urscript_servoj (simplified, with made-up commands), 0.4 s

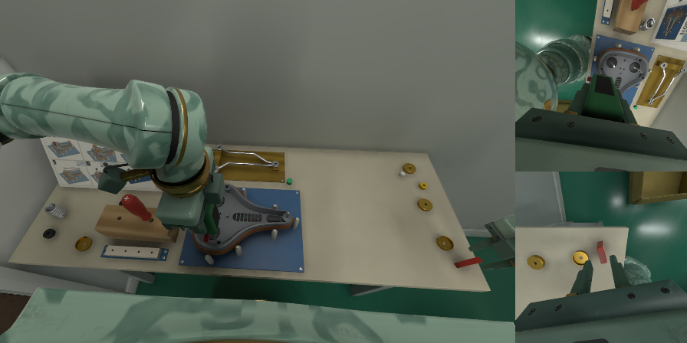R joints 85 93 -119 106 -118 61 -103, 282 -516 67, 0 0 -100, -97 -23 0, 32. L joints 83 33 -82 141 129 -124 59, 271 109 252, 0 2 -100, 100 -2 0, 42. Torso joints 379. Base. Camera 123 4 615, 56 4 -83, 6 -100 0
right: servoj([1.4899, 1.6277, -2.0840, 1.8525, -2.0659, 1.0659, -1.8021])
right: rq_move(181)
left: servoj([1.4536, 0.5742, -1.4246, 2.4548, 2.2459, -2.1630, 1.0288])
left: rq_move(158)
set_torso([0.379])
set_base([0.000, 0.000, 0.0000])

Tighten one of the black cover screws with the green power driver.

left: servoj([1.4351, 0.5691, -1.4313, 2.4422, 2.2223, -2.1647, 1.0203])
left: rq_move(182)
